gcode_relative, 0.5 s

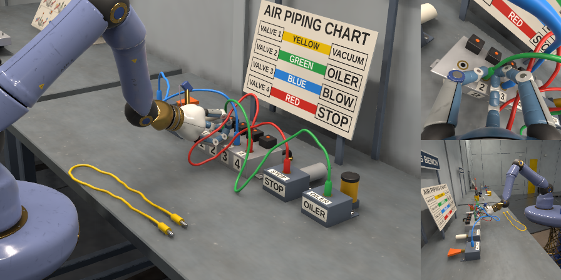R 583 366 72, 83 39 -40, 45 -89 6, 9, tips 0 -14 145, 11 8 144, 1 9 141. Base. Camera 273 -1147 714, 17 90 -40, 98 -18 1

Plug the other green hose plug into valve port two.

G91 G1 X-3.6 Y-1.9 Z13.5 A0.0 B0.0 C0.0 S31.1
